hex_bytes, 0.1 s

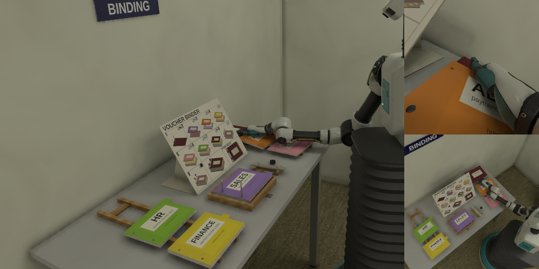R 157 703 1652, -56 82 12, -67 -53 52, 0, tips 54 100 77, 22 52 79, 5 50 74, -12 47 75, -30 55 79. Base. Camera 696, -3 36 93, 100 9 0

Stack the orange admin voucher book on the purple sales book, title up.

7FE8047F6800800800FFF8008008008007F67EF8007FF7F48008037EE800800800800800800
